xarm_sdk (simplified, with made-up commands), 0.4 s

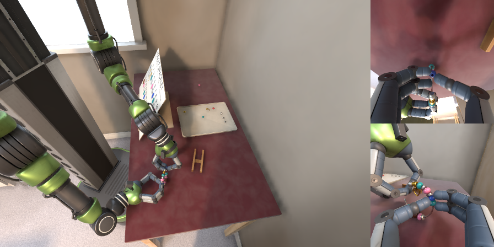R 473 -95 58, 80 60 4, 58 -79 19, 5, tips 0 -11 128, 12 11 130, -12 11 130. L 458 -31 48, 7 -30 -95, 100 9 5, 3, tips 0 11 129, 12 -10 131, -12 -6 129. Base. Camera 625 -303 732, -20 61 -77, 94 35 2
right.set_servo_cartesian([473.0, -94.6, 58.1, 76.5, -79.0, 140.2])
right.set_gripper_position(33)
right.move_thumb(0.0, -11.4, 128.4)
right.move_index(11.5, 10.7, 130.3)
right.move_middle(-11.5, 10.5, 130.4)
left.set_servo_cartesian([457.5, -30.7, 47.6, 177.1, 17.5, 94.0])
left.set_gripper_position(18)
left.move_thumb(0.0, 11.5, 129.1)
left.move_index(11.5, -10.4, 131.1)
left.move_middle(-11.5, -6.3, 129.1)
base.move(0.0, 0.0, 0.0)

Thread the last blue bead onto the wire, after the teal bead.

right.set_servo_cartesian([472.9, -94.7, 58.2, 76.5, -79.0, 140.2])
right.set_gripper_position(0)
right.move_thumb(0.0, -8.1, 126.9)
right.move_index(11.5, 5.6, 127.2)
right.move_middle(-11.5, 7.5, 129.2)
left.set_servo_cartesian([456.6, -33.6, 39.0, 177.0, 17.5, 94.0])
left.set_gripper_position(0)
left.move_thumb(0.0, 9.8, 128.5)
left.move_index(11.5, -4.9, 128.1)
left.move_middle(-11.5, -6.4, 129.8)
base.move(0.0, 0.1, 0.0)
